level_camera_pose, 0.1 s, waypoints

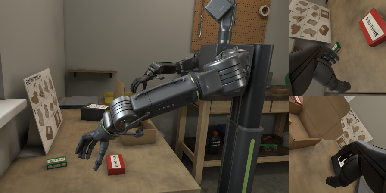R -26 253 1269, -27 96 -7, -72 -25 -65, 49, tips 12 9 104, 18 70 106, 3 70 105, -11 70 102, -23 72 92. L -142 331 578, -28 94 -20, 60 1 -80, 58, tips 13 -4 104, 18 -74 105, 3 -74 105, -11 -75 103, -23 -75 92. Base. Camera 1221, 1 21 98, 100 -5 0
R493563567473596493428475435049t500500500i500500500m500500500r500500500l500500500 L464583395472594480560501420058t500500500i500500500m500500500r500500500l500500500 B500500500

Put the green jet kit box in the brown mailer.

R492564567473596493429475435049i500501499r500499501l500499500 L463584395472594480560500420058t499500501l500499500 B543514404
